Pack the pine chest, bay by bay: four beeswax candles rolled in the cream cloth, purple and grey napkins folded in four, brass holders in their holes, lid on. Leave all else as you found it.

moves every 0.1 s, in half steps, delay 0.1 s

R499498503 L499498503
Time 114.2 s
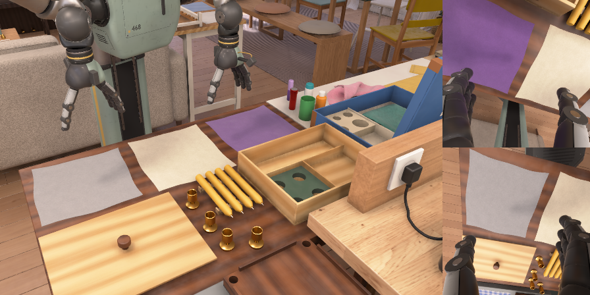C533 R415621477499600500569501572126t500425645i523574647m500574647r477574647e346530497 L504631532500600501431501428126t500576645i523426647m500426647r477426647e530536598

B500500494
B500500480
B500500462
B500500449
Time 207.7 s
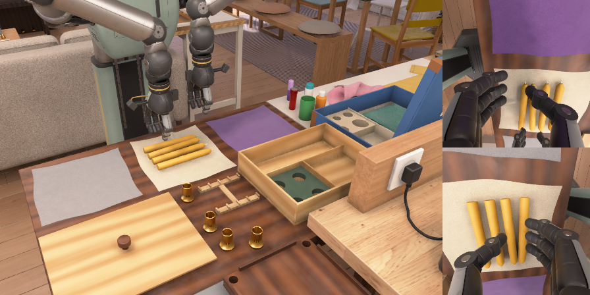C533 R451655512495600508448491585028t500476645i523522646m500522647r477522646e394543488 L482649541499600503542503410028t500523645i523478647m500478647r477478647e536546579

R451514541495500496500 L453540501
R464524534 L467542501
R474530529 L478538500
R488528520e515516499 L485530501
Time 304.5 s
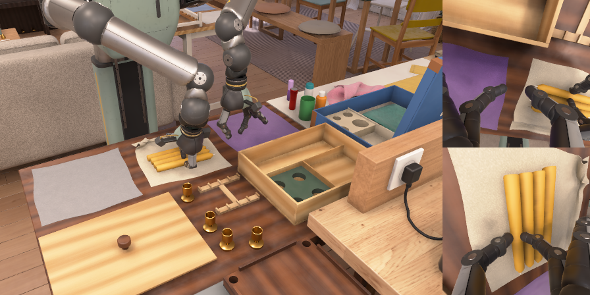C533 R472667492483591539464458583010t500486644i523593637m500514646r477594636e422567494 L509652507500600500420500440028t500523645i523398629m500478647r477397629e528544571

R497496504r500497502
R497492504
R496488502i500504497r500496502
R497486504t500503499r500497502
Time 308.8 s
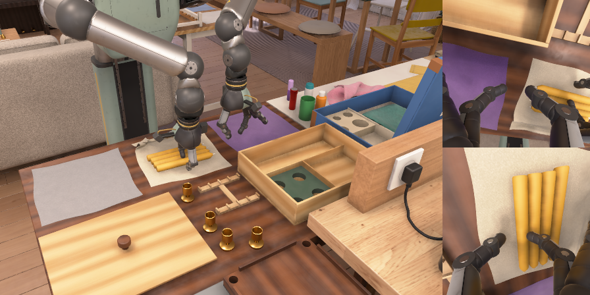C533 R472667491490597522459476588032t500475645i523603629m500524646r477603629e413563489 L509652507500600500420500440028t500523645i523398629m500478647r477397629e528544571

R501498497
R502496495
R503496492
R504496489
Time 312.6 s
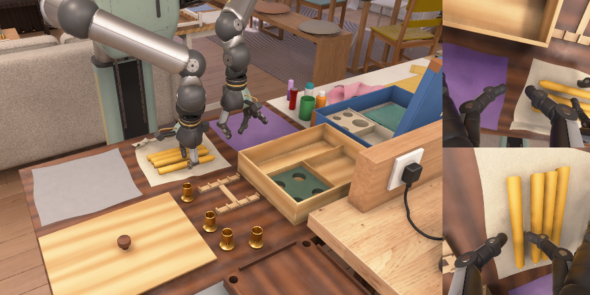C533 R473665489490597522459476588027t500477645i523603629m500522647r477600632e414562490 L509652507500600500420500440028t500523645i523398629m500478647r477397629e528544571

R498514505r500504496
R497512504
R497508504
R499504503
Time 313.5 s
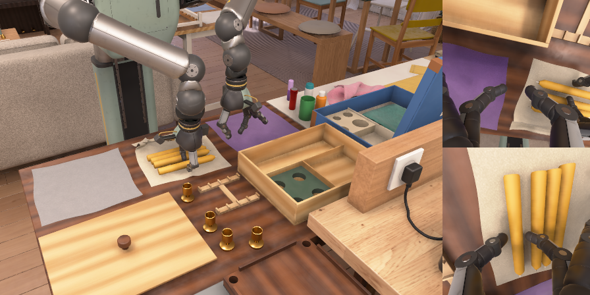C533 R473668490490597522459476588025t500478645i523602630m500521647r477599632e414564490 L509652507500600500420500440028t500523645i523398629m500478647r477397629e528544571

R499500503t500504500m500495500
Rt500504500m500495500
Rt500504500m500498500
Rt500502499i500501499m500495498
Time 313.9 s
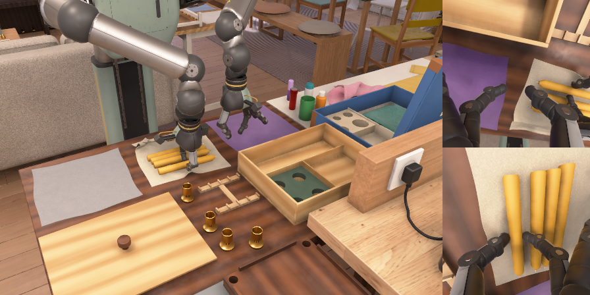C533 R473668490490597522459476588017t500482645i523601630m500517647r477598633e414564490 L509652507500600500420500440028t500523645i523398629m500478647r477397629e528544571

Rt500506498i500499501m500489496r500502498
Rt500509497i500495504m500485494r500498502
Ri500493506r500495504
Ri500493506r500494504
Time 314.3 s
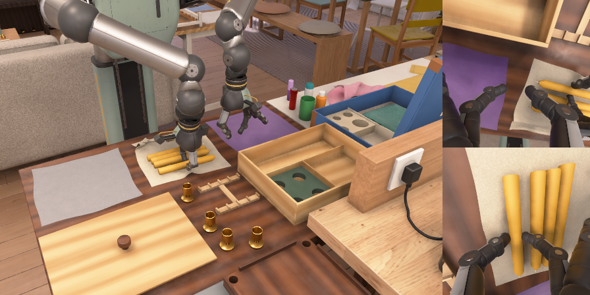C533 R473669490490597522459476588015t500483645i523598633m500515646r477596635e414564490 L509652507500600500420500440028t500523645i523398629m500478647r477397629e528544571

Rt500508497i500494505r500495504
Ri500494504r500495503
Rr500494504
hold
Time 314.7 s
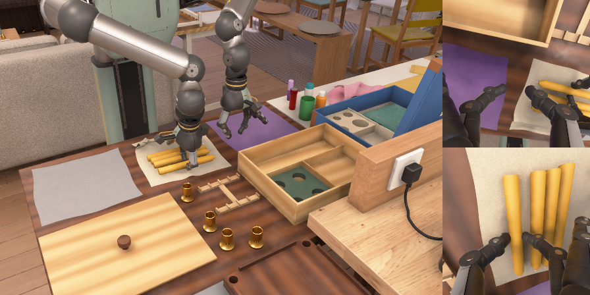C533 R473669490490597522459476588015t500483645i523590639m500515646r477590639e414564490 L509652507500600500420500440028t500523645i523398629m500478647r477397629e528544571

R499496503i500496502r500495503
R499492503i500495503
R498486501
R496480502i500495503r500498501
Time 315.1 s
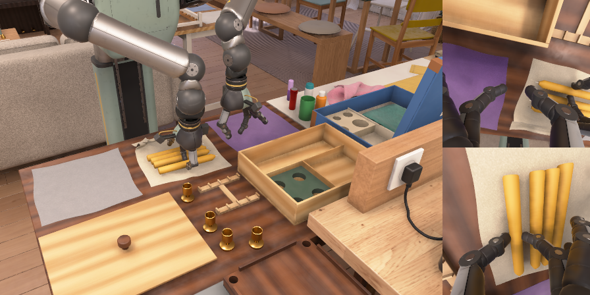C533 R473668490490597522459476588015t500483645i523586641m500515646r477585642e414564490 L509652507500600500420500440028t500523645i523398629m500478647r477397629e528544571

R497476504
R496474509497500499500
R491476513495500498500
R486484521494500496500
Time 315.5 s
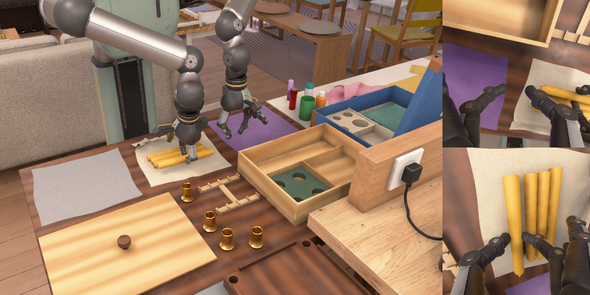C533 R472663491491597521459477588015t500483645i523582644m500515646r477583643e412561489 L509652507500600500420500440028t500523645i523398629m500478647r477397629e528544571

R484494526491500496500r500498501
R483498529491500496500
R485498528491500496500
R486498525491500496500e487490497
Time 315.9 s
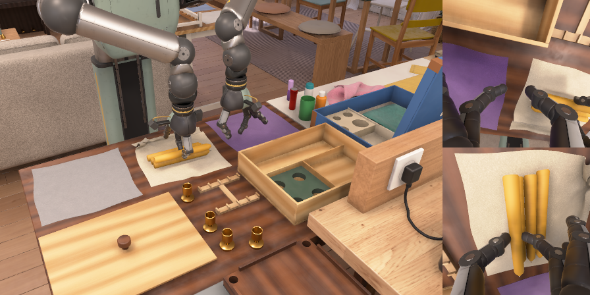C533 R469662496494599514458484589015t500483645i523582644m500515646r477582644e407559487 L509652507500600500420500440028t500523645i523398629m500478647r477397629e528544571

R485500523492498497500
R488500520495498498500
R492498515496500497500
R496498509
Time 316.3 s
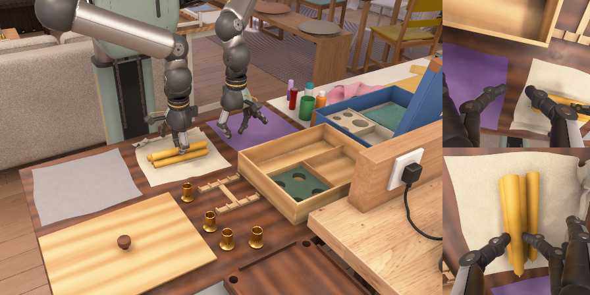C533 R467662501496600509457490590015t500483645i523582644m500515646r477582644e404557486 L509652507500600500420500440028t500523645i523398629m500478647r477397629e528544571

R496498505
hold
R499498503
hold
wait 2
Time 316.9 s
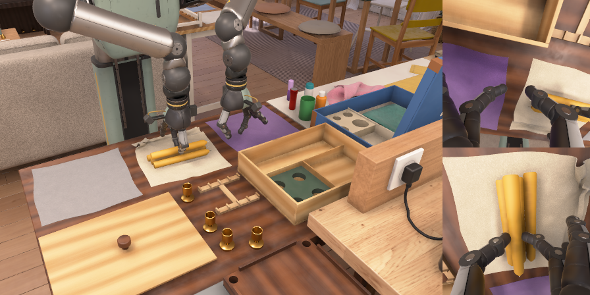C533 R466662501496600509457491590015t500483645i523582644m500515646r477582644e403557486 L509652507500600500420500440028t500523645i523398629m500478647r477397629e528544571

R498500501
R498502501
R500504500
R500506500
R500506500
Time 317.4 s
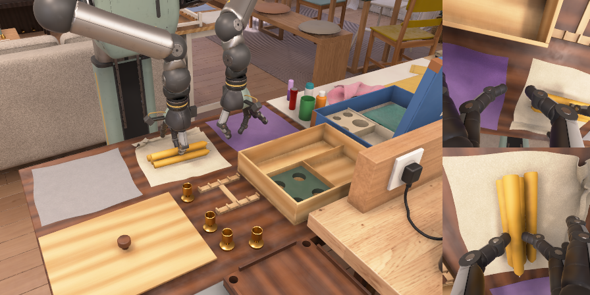C533 R466663501496600509457491590015t500483645i523582644m500515646r477582644e403558486 L509652507500600500420500440028t500523645i523398629m500478647r477397629e528544571

hold
R499500503
hold
hold
hold
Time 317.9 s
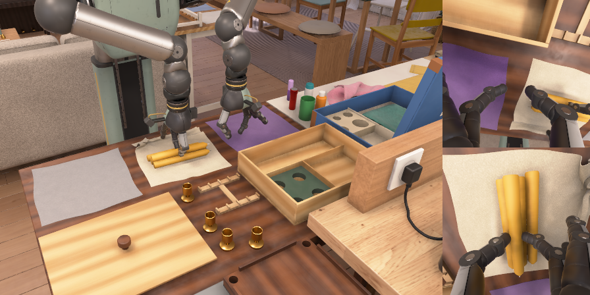C533 R466664501496600509457491590015t500483645i523582644m500515646r477582644e404558486 L509652507500600500420500440028t500523645i523398629m500478647r477397629e528544571

Rt500504499m500493498
Rt500501500m500499500
Rt500499500m500501500
hold
R498500501t500499499m500501499
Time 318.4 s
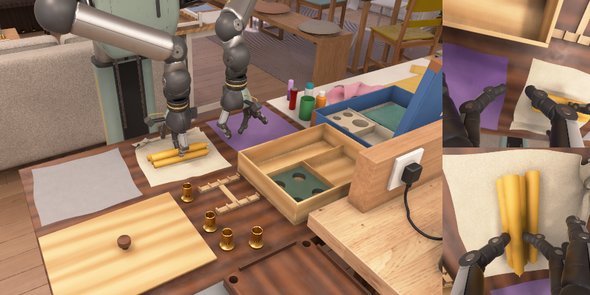C533 R466664501496600509457491590018t500482645i523582644m500517647r477582644e404558486 L509652507500600500420500440028t500523645i523398629m500478647r477397629e528544571

Rt500499500
Rt500495500i500501499m500505500r500501499
Rt500495500i500511493r500511493
R499498503i500515490r500513492
